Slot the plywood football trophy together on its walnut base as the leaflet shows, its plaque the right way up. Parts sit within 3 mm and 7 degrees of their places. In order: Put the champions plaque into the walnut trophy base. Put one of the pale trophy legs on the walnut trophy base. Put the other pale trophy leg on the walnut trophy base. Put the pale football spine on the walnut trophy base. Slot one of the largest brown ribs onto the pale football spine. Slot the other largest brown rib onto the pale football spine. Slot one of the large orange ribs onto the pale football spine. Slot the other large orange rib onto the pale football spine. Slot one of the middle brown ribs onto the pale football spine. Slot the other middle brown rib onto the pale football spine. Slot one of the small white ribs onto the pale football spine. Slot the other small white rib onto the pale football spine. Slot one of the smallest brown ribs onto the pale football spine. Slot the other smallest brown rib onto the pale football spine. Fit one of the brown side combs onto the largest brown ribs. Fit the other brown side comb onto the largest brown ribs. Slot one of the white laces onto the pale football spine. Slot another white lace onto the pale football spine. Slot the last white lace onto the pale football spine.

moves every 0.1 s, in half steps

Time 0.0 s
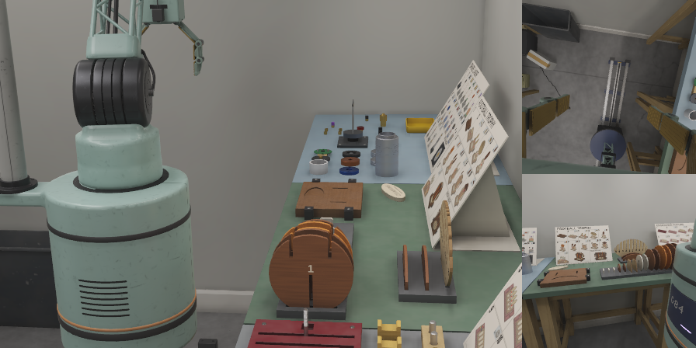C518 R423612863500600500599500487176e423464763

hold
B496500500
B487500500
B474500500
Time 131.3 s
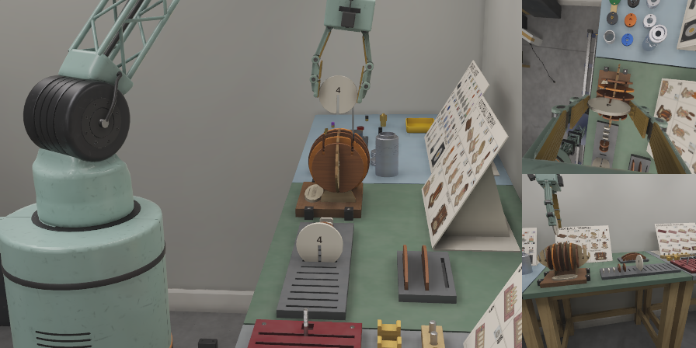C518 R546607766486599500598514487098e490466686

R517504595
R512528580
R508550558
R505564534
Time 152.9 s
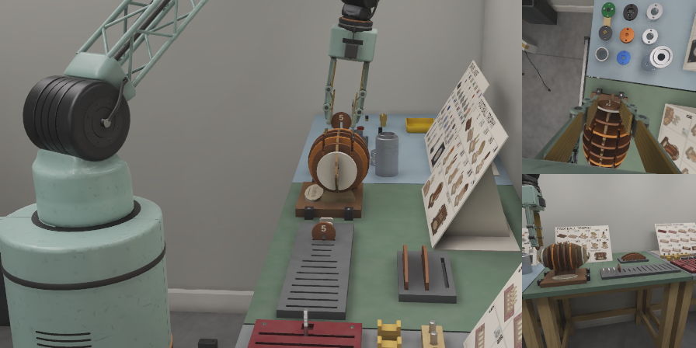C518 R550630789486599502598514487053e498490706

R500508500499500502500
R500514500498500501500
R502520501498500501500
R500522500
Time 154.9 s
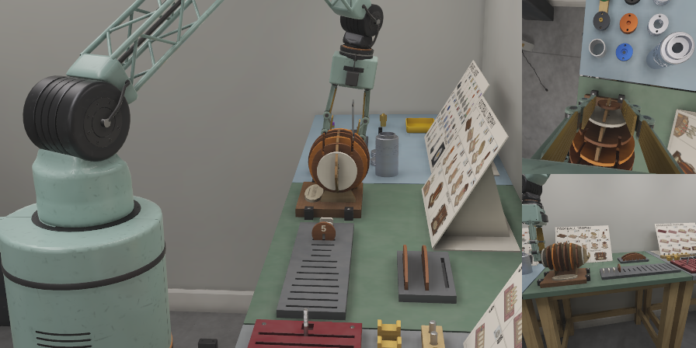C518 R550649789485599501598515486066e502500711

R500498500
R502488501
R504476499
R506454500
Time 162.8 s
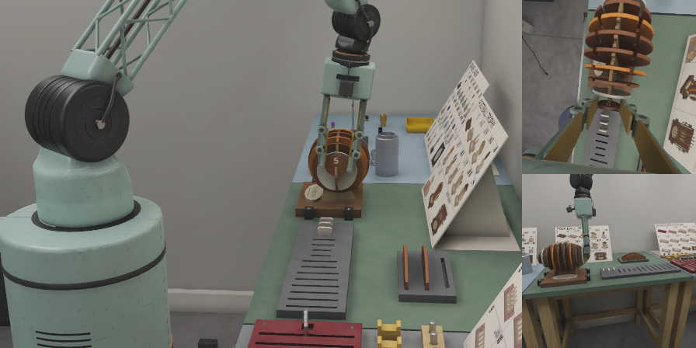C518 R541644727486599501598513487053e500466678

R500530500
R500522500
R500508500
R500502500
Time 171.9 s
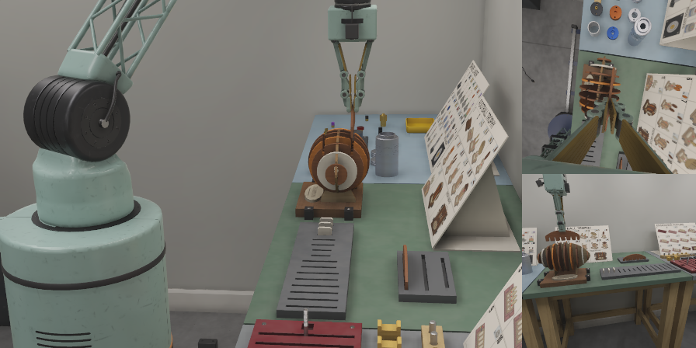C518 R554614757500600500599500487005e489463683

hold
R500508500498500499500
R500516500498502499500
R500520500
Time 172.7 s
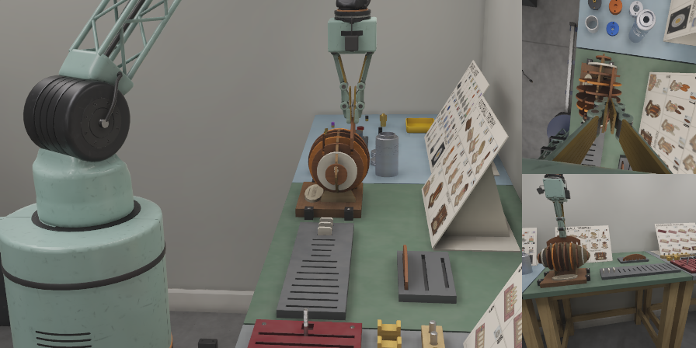C518 R554623757500600499599500486005e491467686

R500532500
R500526500
R500520500
hold
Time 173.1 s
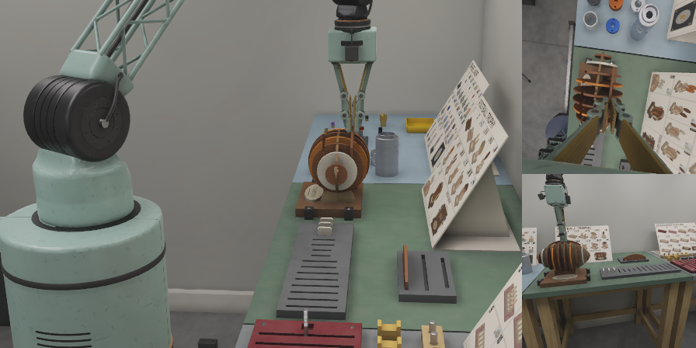C518 R554628757500600499599500486005e493469688

hold
R500502500
hold
R500502500500500500510
R500502500500500500507
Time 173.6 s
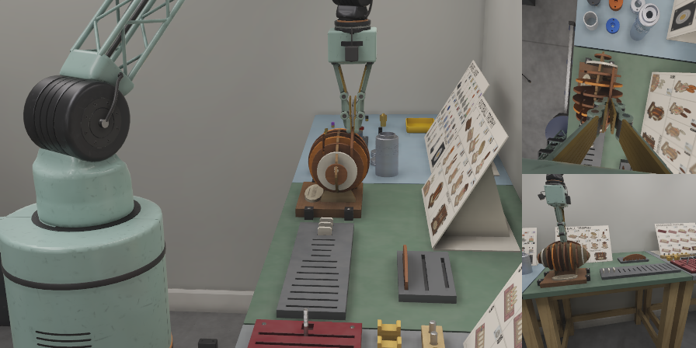C518 R554628757500600499599500486005e493469688

hold
hold
R498500499
R498490499
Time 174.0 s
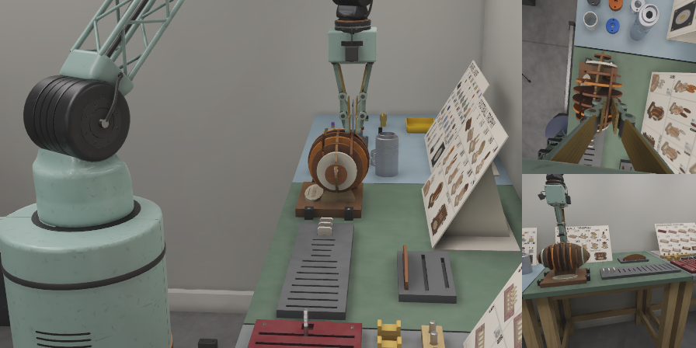C518 R554628757500600499599500486013e493469688

R500476500
R502450494
R502434486
R505438464
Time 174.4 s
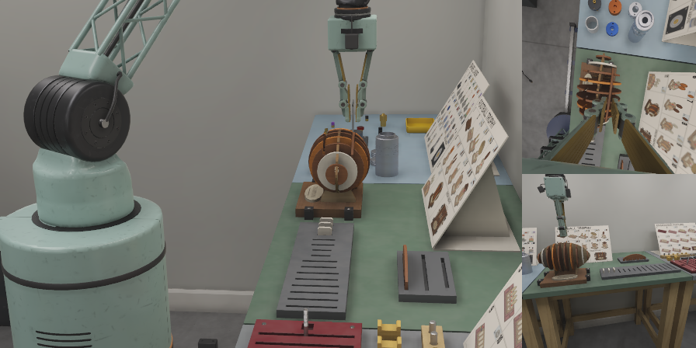C518 R554618755501600500599499486013e490464684

R508460444499500502507
R510490420
R513510402
R515524394
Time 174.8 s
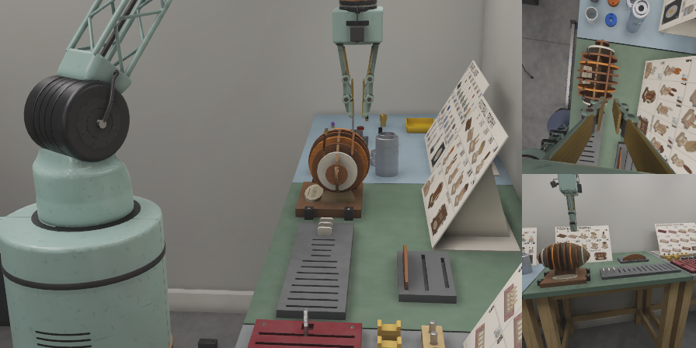C518 R556614739500600500599500486020e490457673

R516526392
R514528392
R514526392
R515526394
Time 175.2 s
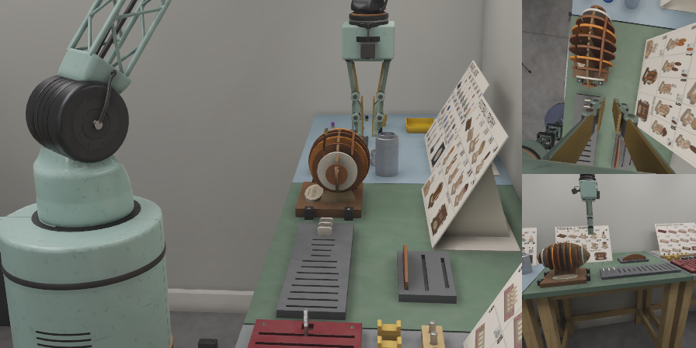C518 R559620715500600501599500486020e493453662

R515528394
R515528394
R513528394
R513528394
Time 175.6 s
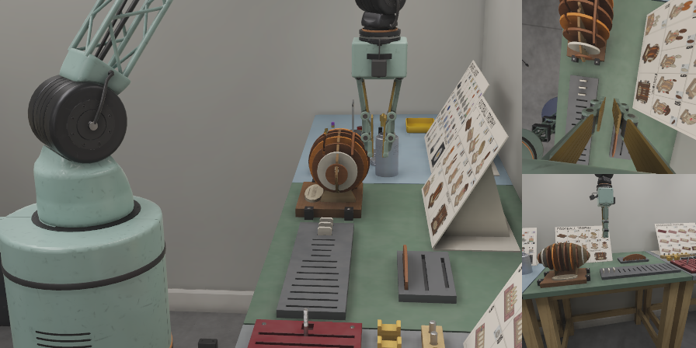C518 R562627692499600501599501486020e498452651

R515528394
R515526394
R513526394496498499500
R513528394
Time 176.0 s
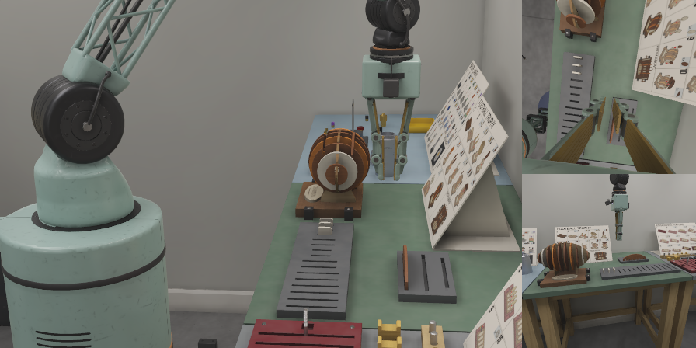C518 R565633668499600501599501487020e504451640

R515528396
R515534396
R515544403
R510566420
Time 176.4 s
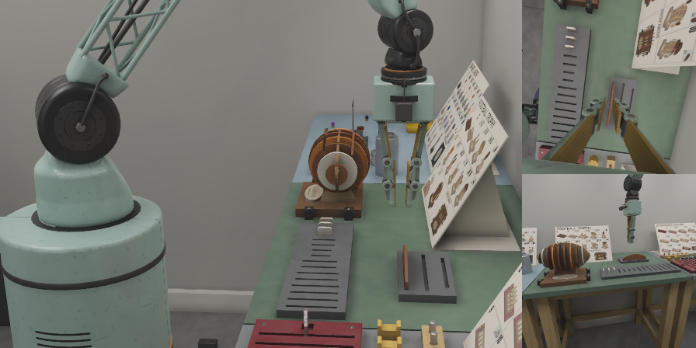C518 R568641646499600501599501487020e512454628

R509584442
R506588470
R501580490
R498558499
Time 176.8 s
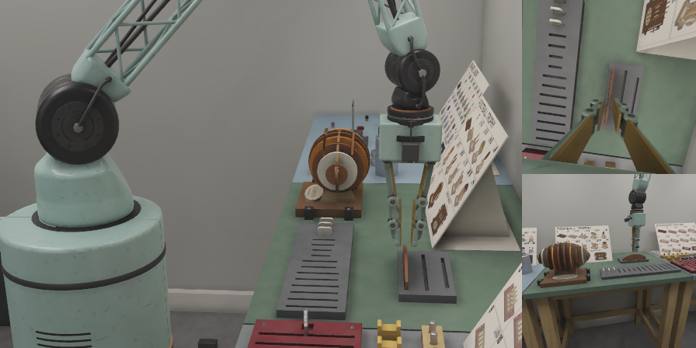C518 R569659637499600500599501487020e526465626

R500536500
R500516500
hold
hold
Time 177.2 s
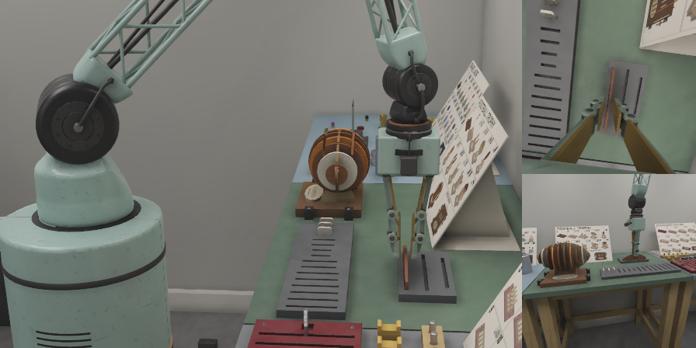C518 R569664637500600500599500487020e529468628

hold
hold
R502500501500500500480
hold
hold
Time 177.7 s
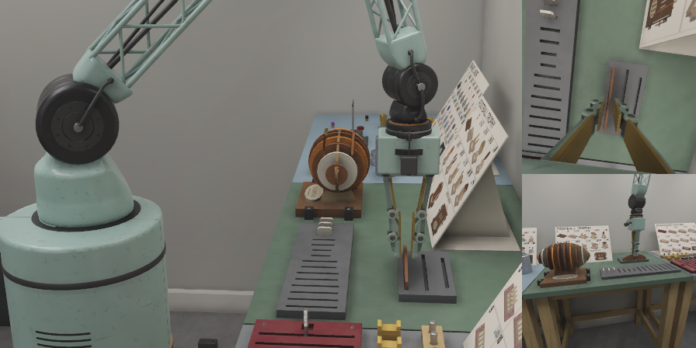C518 R569664637500600499599500487019e529468628

hold
hold
hold
R500498500
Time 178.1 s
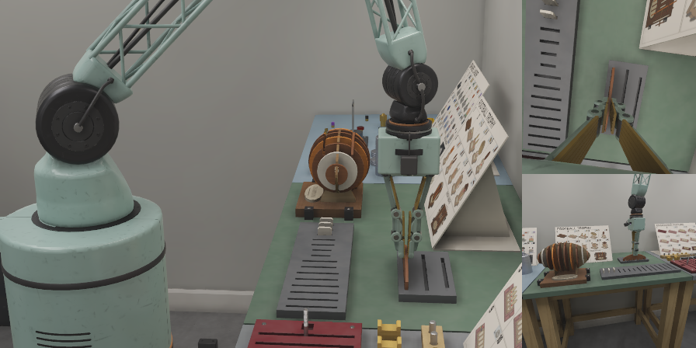C518 R569664637500600499599500487005e529468628

R500488500
R499476502
R499454504
R495434511
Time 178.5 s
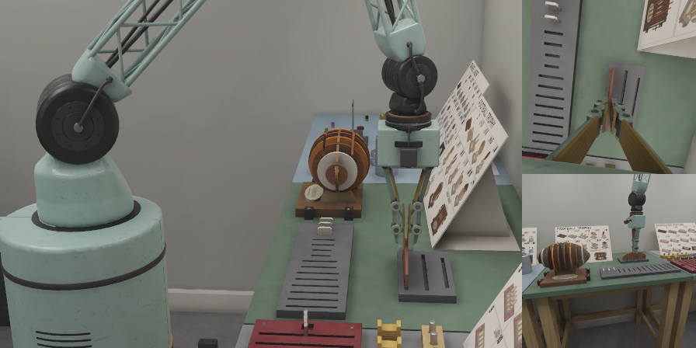C518 R569658638500600500599500487005e525464627

R490420532
R485420556
R480436575499500502500
R475450589
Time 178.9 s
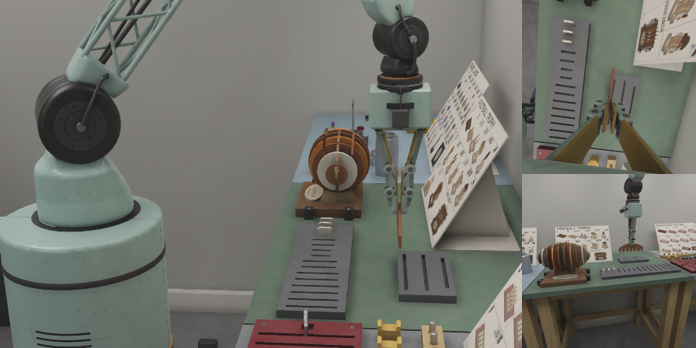C518 R566641649501600499599499487005e511454632

R473460596
R472462598
R474462599
R472464598
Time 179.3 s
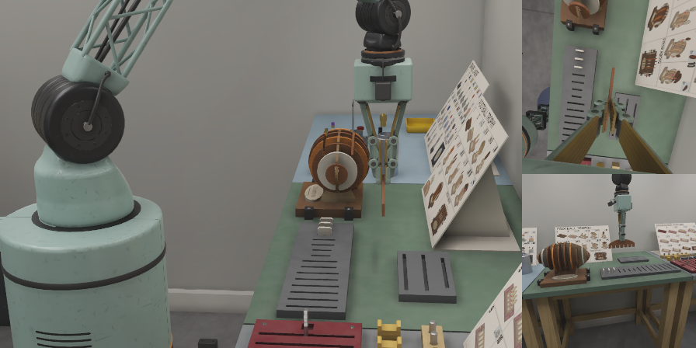C518 R560632670501600498599499487005e500450642

R472464598
R472464598
R473462596
R472462598
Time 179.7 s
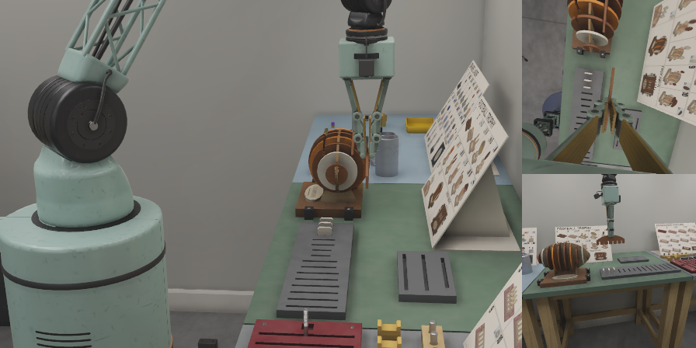C518 R555624691501600498599499487005e492448651

R472464598
R472464598
R474464599
R474464599
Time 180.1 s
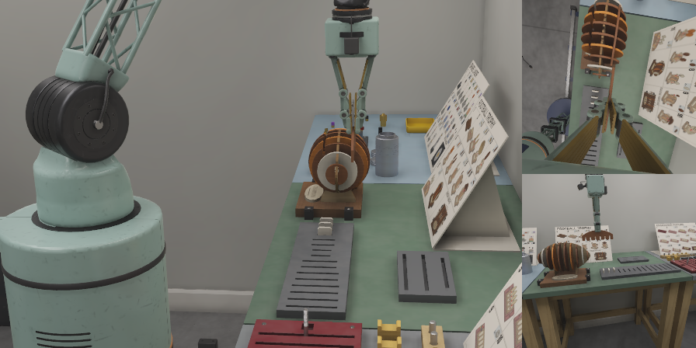C518 R549615712501600498599499487005e485447659

R474464599
R472464598
R473464596
R473464596
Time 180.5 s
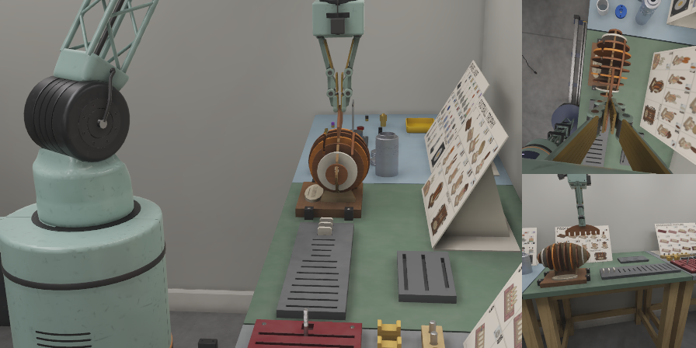C518 R543607734501600498599499487005e479449668

R473466596
R475474595
R479498581
R483522564
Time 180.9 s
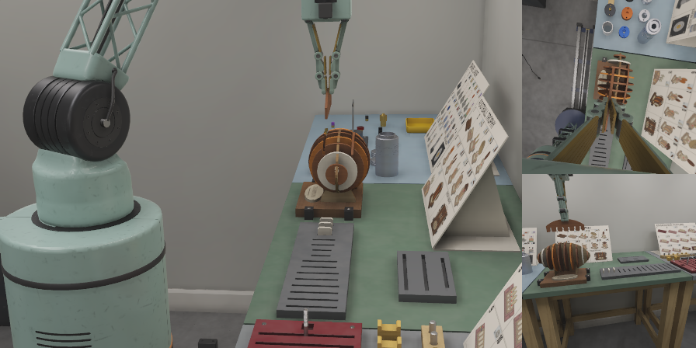C518 R537602753500600498599499487005e476452677

R492548539
R496562522
R500554508
R500534500
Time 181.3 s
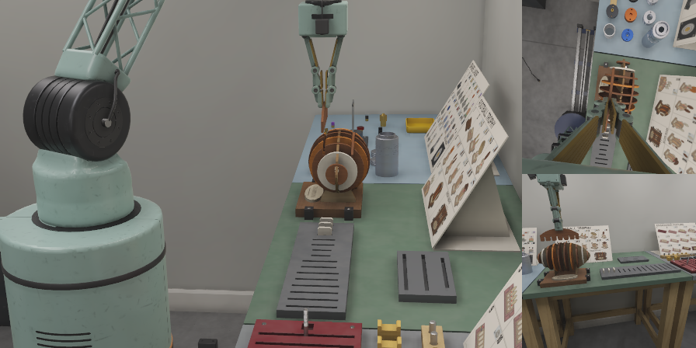C518 R536613760500600499599500487005e479458684

R501514498
hold
hold
hold
R502502501
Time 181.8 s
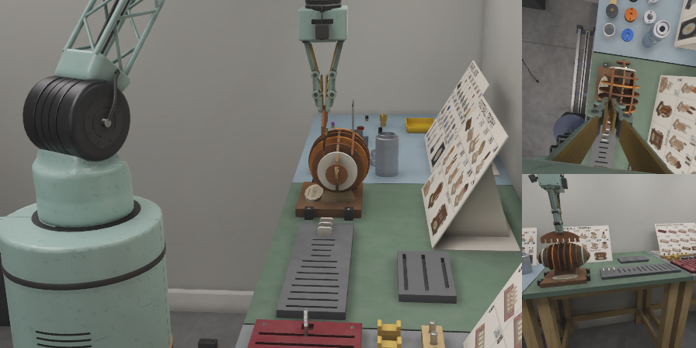C518 R536614759500600500599500487005e479458684

R502506499499502502500
R504506499
R504506499499500502500
R502510501
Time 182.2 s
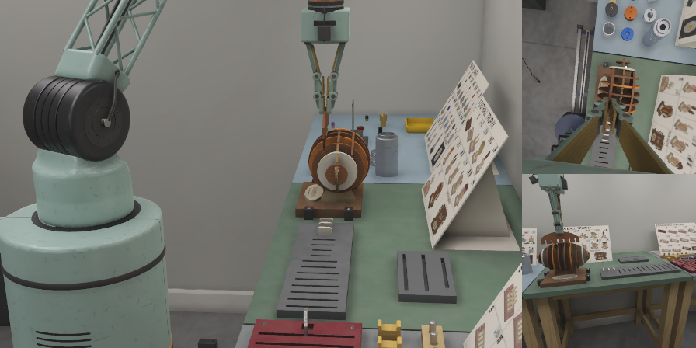C518 R537616759499600499599501486005e481459685

R500514500
R500518500
R500522500
R500526500
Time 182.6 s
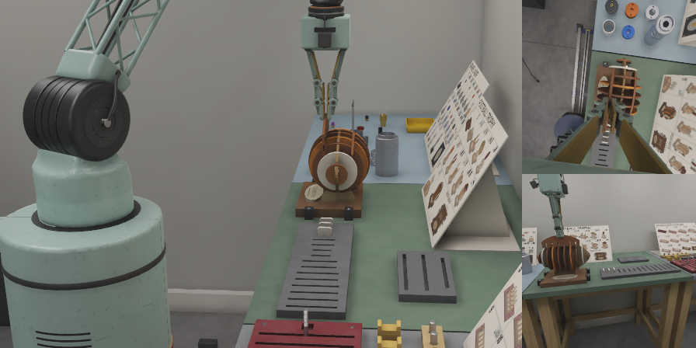C518 R537620759499600499599501486005e482461687

R500528500
R498528499
R500528500
R500524500
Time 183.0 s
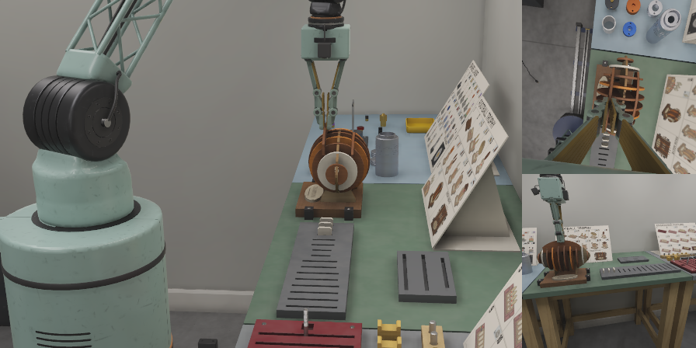C518 R537626759499600499599501486005e484464689

R500516500
R500508500
hold
hold
hold
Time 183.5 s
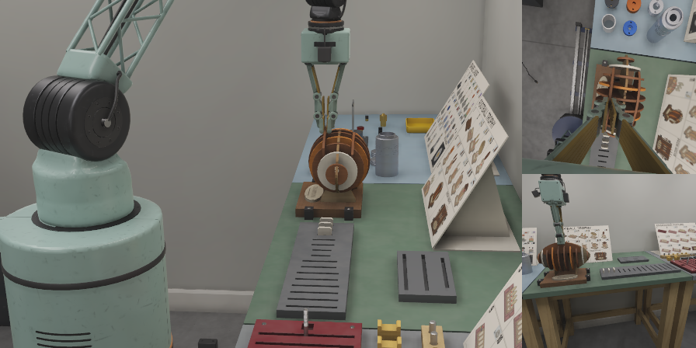C518 R537628759499600499599501486005e484465690

R500500500500500500510
R500500500500500500507
hold
hold
hold
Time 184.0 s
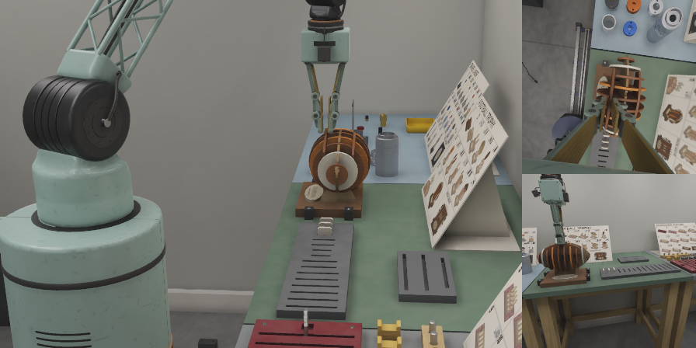C518 R537628759499600499599501486013e484465690

hold
R500496500
R500486500
R501468498
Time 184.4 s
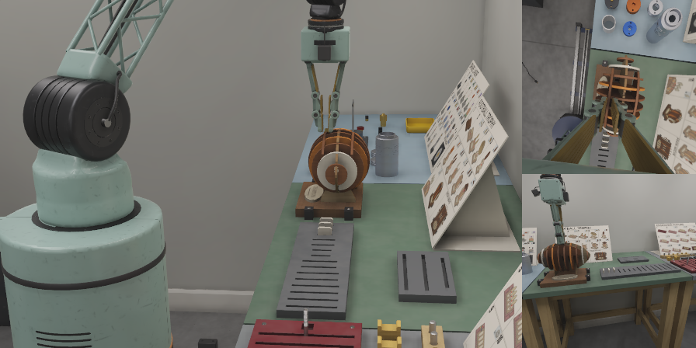C518 R537626759499600499599501486013e484464689

R500446494
R499442481
R498454468
R497482450499500502531
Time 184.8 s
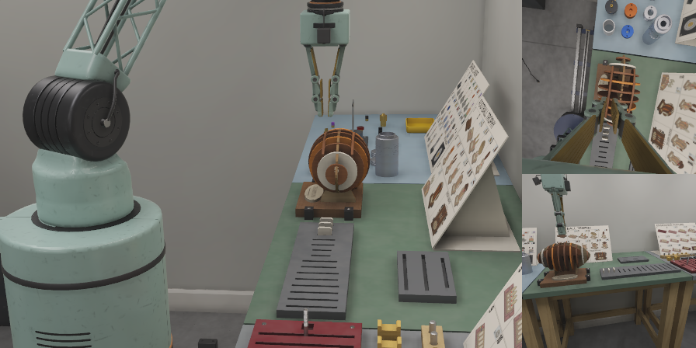C518 R537615755499600500599501486013e480458682

R493512430
R493534417
R494546414498500499500
R492550411
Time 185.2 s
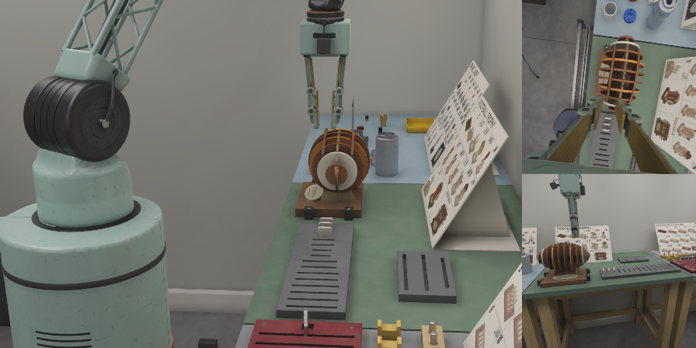C518 R535621738499600500599501486039e481453675

R493552409498500499500
R493552409
R493550409498500499500
R491550409
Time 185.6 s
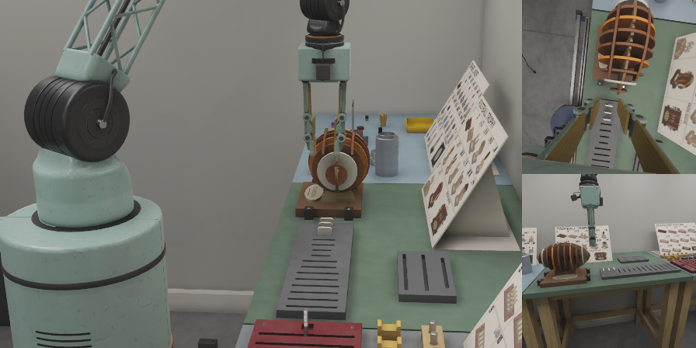C518 R533633719499600501599501486044e485452669

R491552409
R494556414
R494564420
R494576434496500499500
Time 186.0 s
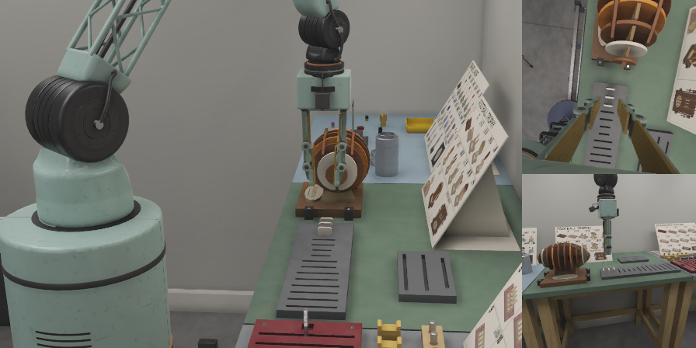C518 R532646699499600501599501486044e493455665

R496588453
R497590472
R499580489
R499562498
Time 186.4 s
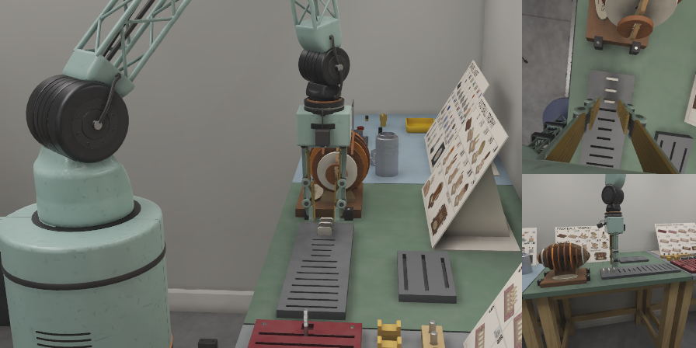C518 R531665692499600500599501486044e506467672

R500540500
R501520498
hold
hold
